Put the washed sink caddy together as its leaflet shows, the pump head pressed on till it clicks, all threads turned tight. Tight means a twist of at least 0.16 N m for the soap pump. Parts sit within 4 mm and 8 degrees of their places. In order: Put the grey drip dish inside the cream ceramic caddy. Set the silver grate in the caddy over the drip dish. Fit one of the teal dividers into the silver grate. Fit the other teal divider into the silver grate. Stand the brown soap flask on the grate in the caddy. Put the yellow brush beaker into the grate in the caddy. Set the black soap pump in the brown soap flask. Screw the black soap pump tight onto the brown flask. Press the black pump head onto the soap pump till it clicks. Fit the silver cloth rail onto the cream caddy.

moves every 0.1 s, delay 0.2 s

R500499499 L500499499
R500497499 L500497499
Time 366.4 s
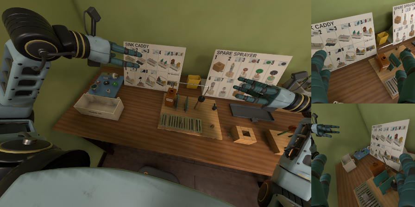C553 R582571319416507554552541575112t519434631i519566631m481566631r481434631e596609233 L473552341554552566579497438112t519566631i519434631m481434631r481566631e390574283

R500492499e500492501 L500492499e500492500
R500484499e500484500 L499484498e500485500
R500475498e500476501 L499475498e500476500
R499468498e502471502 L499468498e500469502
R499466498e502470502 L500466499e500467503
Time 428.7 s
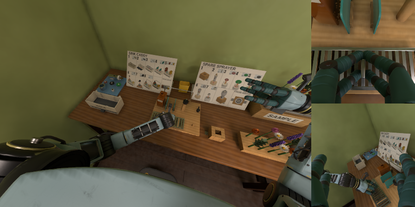C553 R588571317416507554552541575112t519434631i519566631m481566631r481434631e599607233 L523662337515583553596500472000t519504630i519496630m481492631r481508631e445616275

Lt500490494i500517490m500522488r500478488
hold
hold
L499498499
L499495499
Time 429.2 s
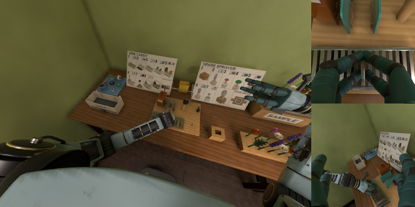C553 R588571317416507554552541575112t519434631i519566631m481566631r481434631e599607233 L523662337515583553596500472000t519504629i519496629m481492631r481508631e445616275

L499487499
L499478499
L499468499t499490496i500515492m500519490r500481490e498497507
L498459499501500499500t499492497i500512494m500517492r500483492
L497456500502500499500t499491496i500515492m500519490r500481490
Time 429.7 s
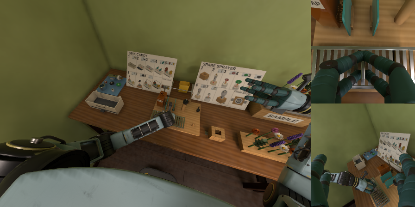C553 R588571317416507554552541575112t519434631i519566631m481566631r481434631e599607232 L523656337515583554596500472000t519504629i519496629m481492631r481508631e445616276

L493457501t500490495i500516491m500521489r500479489
L484464504502500500500t500489494i500517490m500522488r500477488
L473472507502500500500
L459481510503500500500e466496502
L449488513503500499500e456494499
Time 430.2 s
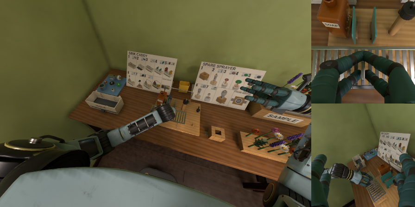C553 R588571317416507554552541575112t519434631i519566631m481566631r481434631e598607233 L519641338516582555596500472000t519503629i519496629m481492631r481508631e442615278

L443493514503500499500e450492496
L442497515e450490493
L443498515503500500500e452487492
L444499515e453484491
L444499514503500500500e453482489
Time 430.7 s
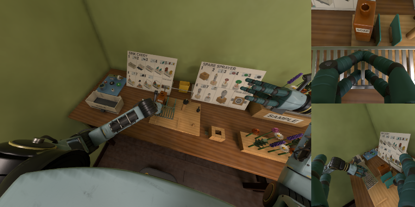C553 R589571317416507554552541575112t519434631i519566631m481566631r481434631e599607232 L499638344517580558596500472000t519504629i519495630m481492631r481508631e423612276

L444499514e454479489
L443499514503500499500
L444499514
L444499514502500500500i500519489
L444499514503500500500
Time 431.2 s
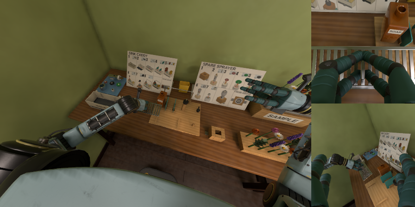C553 R589571317416507554552541575112t519434631i519566631m481566631r481434631e599607232 L476638350518577561596500472000t519504629i519494630m481492631r481508631e405603271

L444499514e464465490
L444499514503500500500e466462491
L444498514
L444498514503500500500
L444498514
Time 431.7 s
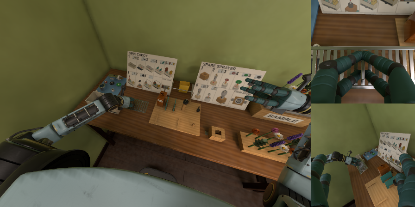C553 R589571317416507554552541575112t519434631i519566631m481566631r481434631e599607233 L454638356519575563596500471000t519503629i519495630m481492631r481508631e390589266

L445499514503500500500
L445499515e483458501
L444499514503500499500
L444498514
L444498514503500499500
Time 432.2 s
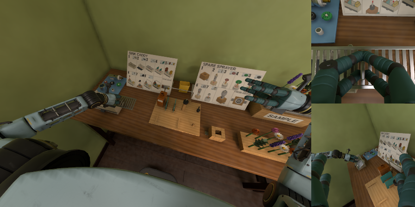C553 R589571317416507554552541575112t519434631i519566631m481566631r481434631e599607233 L432639362520573565596500471000t519503629i519495630m481492631r481508631e382573265

L440498516
L438500517503500500500
L447502515503500500500
L460504511503499500500
L475503506
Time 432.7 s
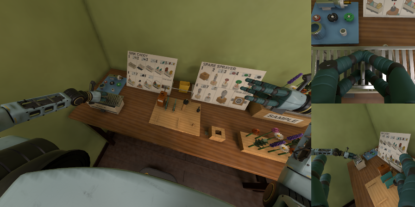C553 R589571317416507554552541575112t519434631i519566631m481566631r481434631e599607233 L409639368521571567595499470000t519504629i519494630m481492631r481508631e380559269

hold
L494500500
hold
hold
hold
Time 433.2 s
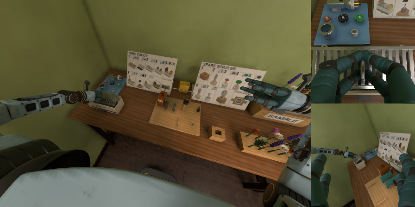C553 R589571317416507554552541575112t519434631i519566631m481566631r481434631e599607232 L402641370521570569596500471000t519503629i519495630m481492631r481508631e381557271

hold
hold
hold
hold
hold
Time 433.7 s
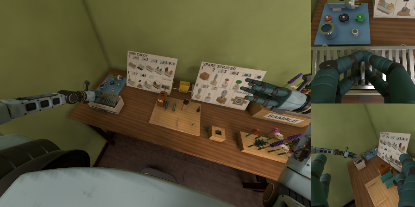C553 R589571317416507554552541575112t519434631i519566631m481566631r481434631e599607232 L402641370520570568596500471000t519503629i519495630m481492631r481508631e381557271

hold
hold
hold
hold
hold
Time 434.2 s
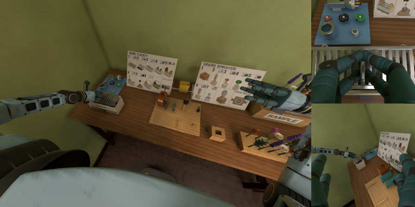C553 R589571317416507554552541575112t519434631i519566631m481566631r481434631e599607232 L402641370520570568596500471000t519503629i519495630m481492631r481508631e381557271

hold
L502489498501501499500e497516485
L502479498e495526474
L502471498501500500500e496529472
L500470498
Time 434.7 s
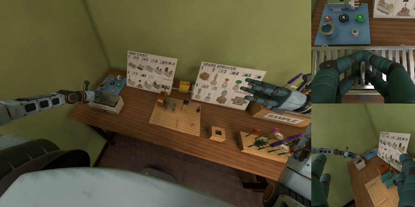C553 R589571317416507554552541575112t519434631i519566631m481566631r481434631e599607232 L402638370521570569596500471000t519503629i519495630m481492631r481508631e380560267

L499476498
hold
L500494499
hold
hold
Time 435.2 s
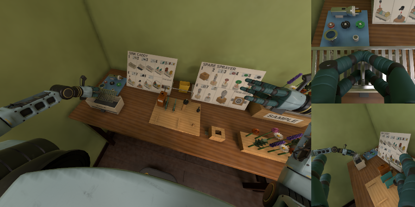C553 R589571317416507554552541575112t519434631i519566631m481566631r481434631e599607233 L402631370521570569596500471000t519504629i519495630m481492631r481508631e380566261

hold
hold
hold
hold
L501498498
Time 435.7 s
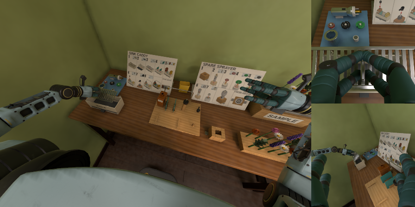C553 R589571317416507554552541575112t519434631i519566631m481566631r481434631e599607233 L402631370521569569596500471000t519503629i519495630m481492631r481508631e380566261

hold
hold
hold
Le501506499
Le504520494
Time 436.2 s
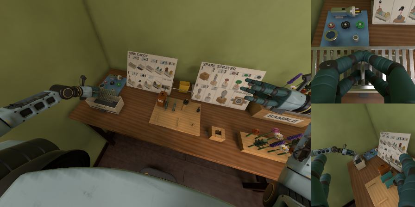C553 R589571317416507554552541575112t519434631i519566631m481566631r481434631e599607232 L402631370521569569596500471000t519503629i519495630m481492631r481508631e380567261

Le509537489
Le515550488
Le522557489
Le529560492
Le535559497
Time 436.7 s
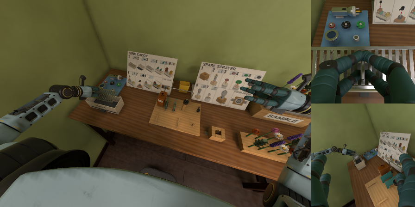C553 R589571317416507554552541575112t519434631i519566631m481566631r481434631e599607233 L402631370520570569596500471000t519503629i519495630m481492631r481508631e384580257

Le541557502
Le546553506
Le545545510
hold
hold
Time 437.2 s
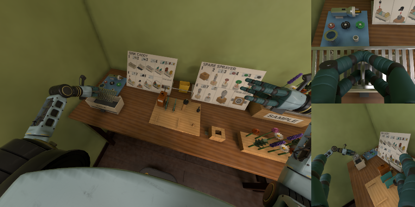C553 R589571317416507554552541575112t519434631i519566631m481566631r481434631e599607233 L402630370521569569596500471000t519503629i519495630m481492631r481508631e399602257

hold
hold
hold
hold
hold
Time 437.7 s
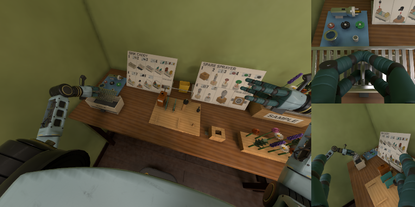C553 R589571317416507554552541575112t519434631i519566631m481566631r481434631e599607233 L402630370521569569596500471000t519503629i519495630m481492631r481508631e403606258

hold
hold
hold
L500509498499500500500
L501519498498501501500
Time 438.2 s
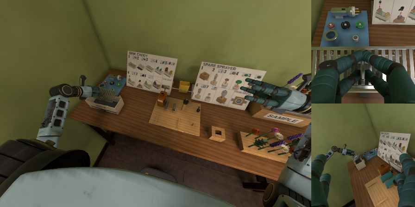C553 R589571317416507554552541575112t519434631i519566631m481566631r481434631e599607233 L402630370521569569596500471000t519503629i519495630m481492631r481508631e403605258

L501527498497501501500
L501528499
L501520498498500501500
L501511498
hold
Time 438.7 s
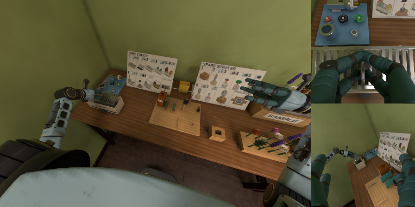C553 R589571317416507554552541575112t519434631i519566631m481566631r481434631e599607232 L403640370521572566595500470000t519503629i519495630m481492631r481508631e404607258

hold
L500499499
hold
L500499499
L500501499
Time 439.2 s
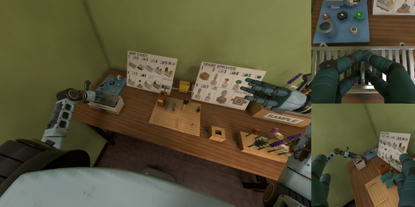C553 R589571317416507554552541575112t519434631i519566631m481566631r481434631e599607233 L403641370520572566596500470000t519503629i519495630m481492631r481508631e405607258

L500505499
L501511499
L501516499
L501520499
L500521499
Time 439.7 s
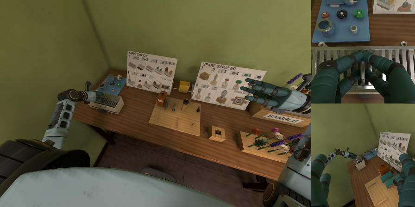C553 R589571317416507554552541575112t519434631i519566631m481566631r481434631e599607233 L403644370520572566595500470000t519504629i519494630m481492631r481508631e405607258

L500515499
hold
L500503498
hold
hold
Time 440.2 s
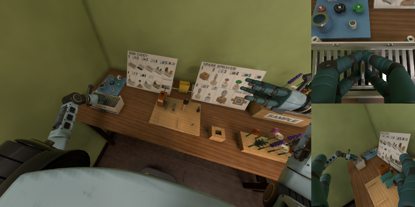C553 R589571317416507554552541575112t519434631i519566631m481566631r481434631e599607233 L403650370520572566595500470000t519503629i519495630m481492631r481508631e407608259

hold
hold
hold
L501503501494501502500
L502508503489501503500
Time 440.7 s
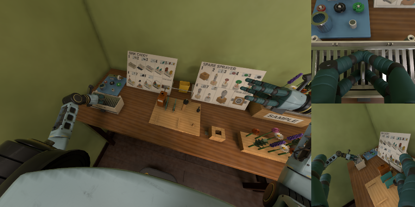C553 R589571317416507554552541575112t519434631i519566631m481566631r481434631e599607233 L403650370520572566596500470000t519503629i519495630m481492631r481508631e407608259

L502511505485500505500
L502513505484500505500
L501512504485500505500
L501512502487500504500
L500511501
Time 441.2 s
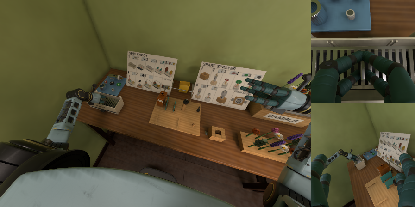C553 R589571317416507554552541575112t519434631i519566631m481566631r481434631e599607232 L404655372517583554595500470000t519503629i519495630m481492631r481508631e406606265

L500510500
L500507499
hold
hold
hold
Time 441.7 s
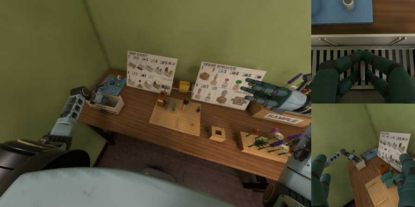C553 R589571317416507554552541575112t519434631i519566631m481566631r481434631e599607232 L403659373515588546595500470000t519503629i519495630m481492631r481508631e407605272

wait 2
Lt500494497i500510495m500512495r500488495
Lt500501500i500501500m500499500r500501500
Lt500502500i500498500m500498500r500502500
Lt500504500i500496500m500496500r500504500
Lt500509500i500491500m500492499r500508499
Lt500509501m500492499
Lt500508502i500494501m500495500r500505500
Lt500504501m500499500
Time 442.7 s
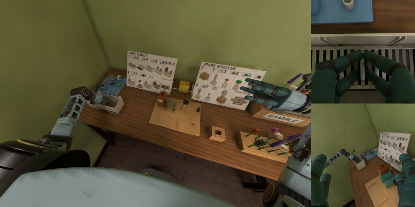C553 R589571317416507554552541575112t519434631i519566631m481566631r481434631e599607233 L403659373514588546595500470006t519511630i519488630m481486631r481514631e407605272

hold
Lt500501500i500499500
L500490499i500499500
L500472499
L505459498
L515456496
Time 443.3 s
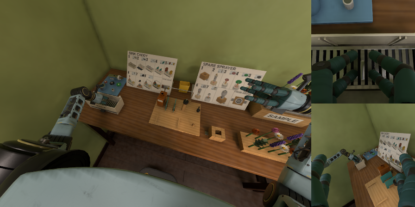C553 R589571317416507554552541575112t519434631i519566631m481566631r481434631e599607232 L403658373514588546595500470017t519517631i519483631m481483631r481517631e406604271

L530465494502500500500
L547478491503500499500
L561489489504500498500
L568495488504500498500
L571497487504500498500
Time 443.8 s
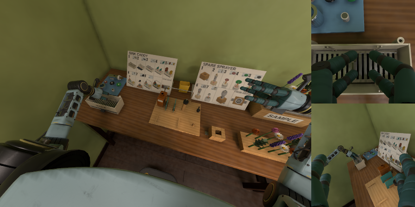C553 R589571317416507554552541575112t519434631i519566631m481566631r481434631e599607233 L413644371514587548595501470017t519517631i519483631m481483631r481517631e407606268

L572497487504499498500
L572498487504499498500
L572498487505500498500
L571499487505500498500
L571499487505500498500e529513498
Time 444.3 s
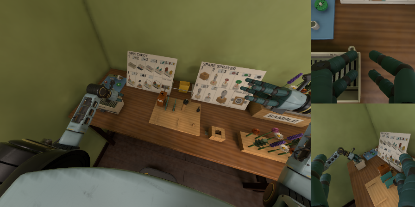C553 R589571317416507554552541575112t519434631i519566631m481566631r481434631e599607233 L442644366515584552596501471017t519517631i519483631m481483631r481517631e416613264

L571499487504500498500e531511500
L572499487504500498500
L572499487504500498500
L572499487505500498500
L571500487505500498500
